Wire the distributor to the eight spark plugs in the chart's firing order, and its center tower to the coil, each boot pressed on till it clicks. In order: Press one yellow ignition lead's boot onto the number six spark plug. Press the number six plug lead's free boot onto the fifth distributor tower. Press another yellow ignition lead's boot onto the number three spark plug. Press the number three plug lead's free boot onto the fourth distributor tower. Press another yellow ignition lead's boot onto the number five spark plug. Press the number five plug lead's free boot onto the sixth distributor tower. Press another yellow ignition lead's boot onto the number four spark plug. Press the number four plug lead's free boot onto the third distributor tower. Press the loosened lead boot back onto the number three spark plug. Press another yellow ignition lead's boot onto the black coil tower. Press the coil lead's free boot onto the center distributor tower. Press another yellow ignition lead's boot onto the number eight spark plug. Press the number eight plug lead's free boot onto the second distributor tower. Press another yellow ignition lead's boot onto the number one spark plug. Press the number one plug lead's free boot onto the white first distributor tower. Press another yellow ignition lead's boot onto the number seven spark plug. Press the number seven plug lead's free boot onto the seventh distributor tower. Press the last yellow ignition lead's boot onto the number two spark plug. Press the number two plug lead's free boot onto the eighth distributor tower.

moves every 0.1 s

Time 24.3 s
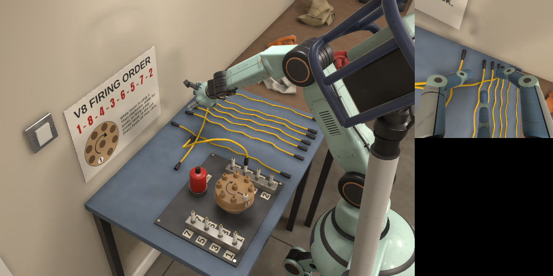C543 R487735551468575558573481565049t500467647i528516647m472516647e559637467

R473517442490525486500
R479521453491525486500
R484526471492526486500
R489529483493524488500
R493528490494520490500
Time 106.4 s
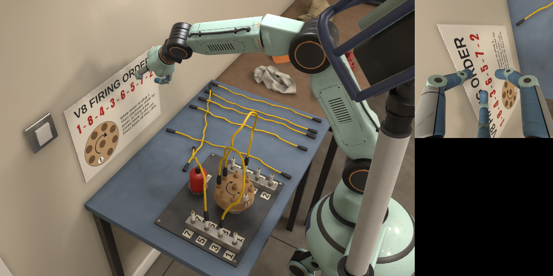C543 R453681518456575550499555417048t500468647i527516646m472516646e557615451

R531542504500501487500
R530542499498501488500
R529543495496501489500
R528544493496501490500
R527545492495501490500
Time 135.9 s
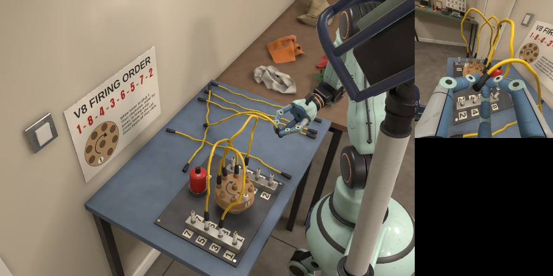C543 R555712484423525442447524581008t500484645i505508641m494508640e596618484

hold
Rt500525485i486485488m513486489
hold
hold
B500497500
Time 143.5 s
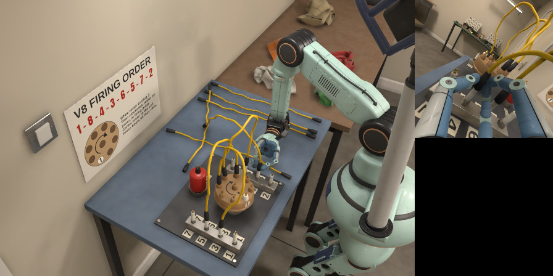C543 R542747479460498408409490540008t500484645i507509641m496508640e569662529

hold
hold
R499500500
R499497500
hold
Ri485486488m514488488
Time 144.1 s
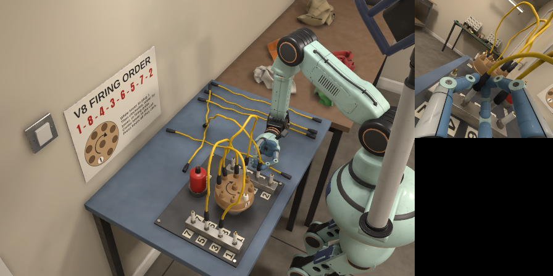C543 R541746479460499408409490540008t500484646i505508641m494508640e569661529

hold
hold
R500500500t500513494i493493495m508494495
R500502500t500501500i499500500m501500500
Rt500498500i502501500m498501500
Rt500496500i503502500m496502500
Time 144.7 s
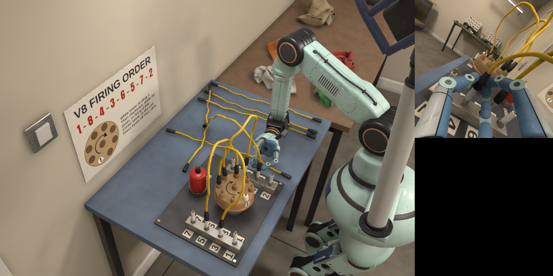C543 R541747480460498408409490540012t500481646i507510642m493509641e569662529

Rt500489499i511504501m489505502
Rt500481499i522508504m481508504
R501500501t500485501i522508505m481507505
R501500503t500492501i515505504m485505504
R503500507
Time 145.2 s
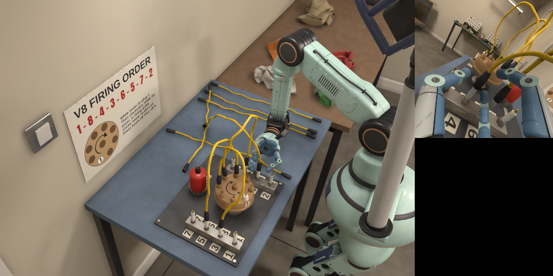C543 R542747480460499408409490540051t500464647i529518646m474517646e569662530

R505501511m496501501
R508501519500500499500i501500500m498501500
R511500528500501497500
R513499534501503493500
R513497537503504488500m499500500
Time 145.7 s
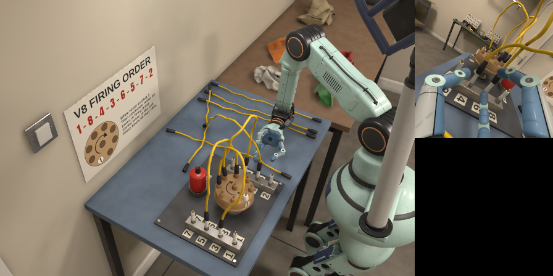C543 R548747494457503410410497543056t500464647i531518647m469518646e577661536

R511494537504506482500
R508492534505508477500
R504490531506509474500
R500487530507510473500
R496485529507511473500
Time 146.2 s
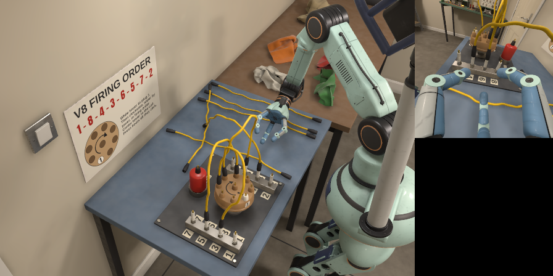C543 R550742513451533419425531558056t500464647i531518647m469518646e590643533

R493485529508512474500
R490484530508513474500
R486483529508514475500
R481482529509515475500
R478482528509516476500
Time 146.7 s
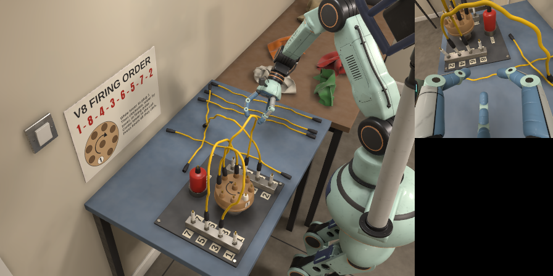C543 R543734530458567439464549579056t500464647i531518647m469518646e593626520

R474482526508518478500
R470484525508520480500
R466486524509522481500
R463489522509523482500
R460495519508524483500
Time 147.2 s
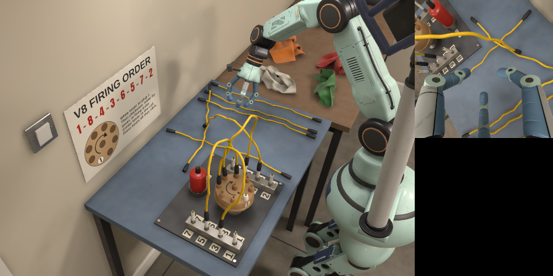C543 R526727544469589466516540590056t500464647i531518647m469518646e589621510

R459501517508524484500
R458509514509524485500
R458517510510525486500
R461525506510525487500
R467531503510524488500
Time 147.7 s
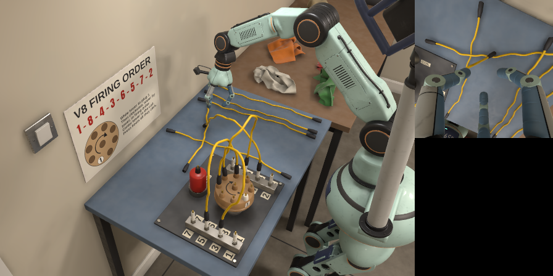C543 R506734551484598490560517578056t500464647i531518647m469518646e574631508

R475535502510520490500
R482537501509517492500
R490533500506512495500
R496526500504506497500
R499518500502503498500
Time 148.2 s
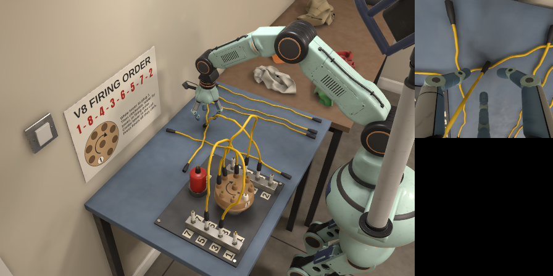C543 R497751553498600506580498560056t500464647i531518647m469518646e561645508

R500511500
R501505500
R501502500
hold
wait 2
R501504502503503496500t500506500i496497500m509495500
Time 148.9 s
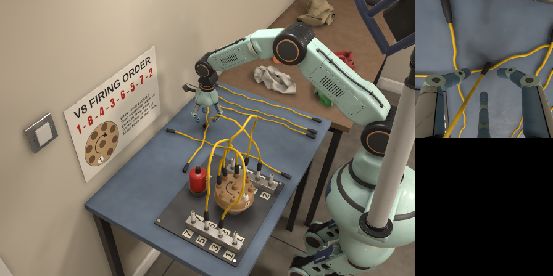C543 R497753553498600507580498559056t500464647i531518647m469518646e560646508

R501509503506506493500
R501515502506506492500i496498500m504498500
R501518502505505494500t500506500i495498500m503498500
R500520502i495498500
R499518501501501499500t500503499i497498499m504498499
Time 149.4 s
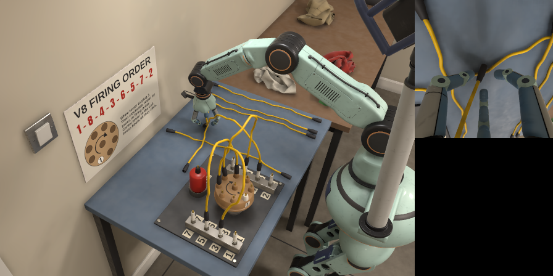C543 R498761555510598515584484551040t500473647i525515647m476513647e555655508

R498514500t500509496i488493495m513493495
R498510500t500501500i499499500m501500500
R499506500t500499501m498501501
hold
hold
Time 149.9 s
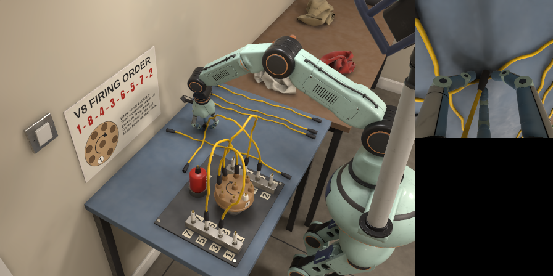C543 R497766555510598515585483551034t500475646i522512646m479512646e553658508

hold
hold
R499499500498501499500t500505500i496498500m504498500
R499499500497503499500
Rt500505500i496498500
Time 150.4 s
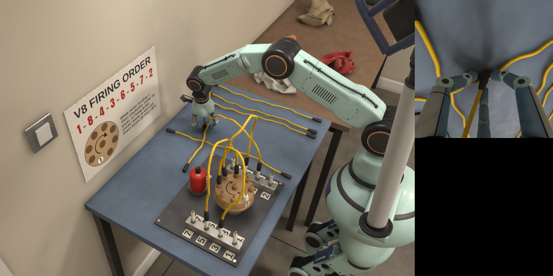C543 R497766555511599512586484549028t500479647i519511646m481511646e553659509

Rt500505500i496498500m504498500
Rt500505500i496498500m504498500
Rt500505500i496498500m504498500
Rt500505500i496497500m504498500
Rt500505500i496497500m504498500
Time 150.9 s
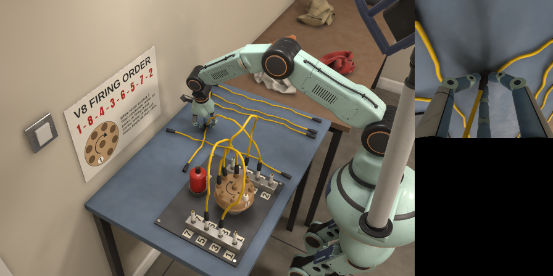C543 R497766555511599512586484549017t500485647i515509647m486508646e553659509

Rt500499500i500499500m504498500
Rt500499499m504497500
Rt500510495i487492493m510493494
Rt500521490i476486485m520488486
Rt500522489i475486484m520488485
